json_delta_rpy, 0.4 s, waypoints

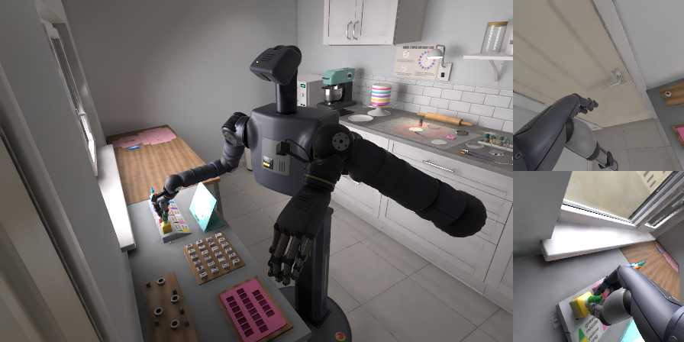R 314 -536 113, 0 0 -100, 23 -97 0, 6, tips 16 31 124, 16 58 125, 7 45 63, -10 43 56, -22 41 51. L 465 324 474, 0 0 -100, -100 0 0, 96, tips 15 12 123, 21 -106 124, 4 -106 125, -13 -107 122, -28 -104 102. Base. Camera 809 578 860, -64 -63 -44, -67 74 -7

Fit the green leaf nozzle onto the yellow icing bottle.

{"right": {"position": {"x": 0.1, "y": 0.0, "z": 4.7}, "rotation": {"roll": 0.0, "pitch": 0.0, "yaw": -0.2}, "grip": 0.11, "thumb": {"thumb_x": -0.1, "thumb_y": -4.1, "thumb_z": 0.2}, "index": {"index_x": -0.6, "index_y": 4.0, "index_z": 0.5}, "middle": {"middle_x": 0.0, "middle_y": 0.0, "middle_z": -0.1}, "ring": {"ring_x": -0.1, "ring_y": 0.3, "ring_z": -0.1}, "little": {"little_x": 0.4, "little_y": 0.0, "little_z": -0.1}}, "left": {"position": {"x": 0.3, "y": 0.1, "z": -0.1}}}
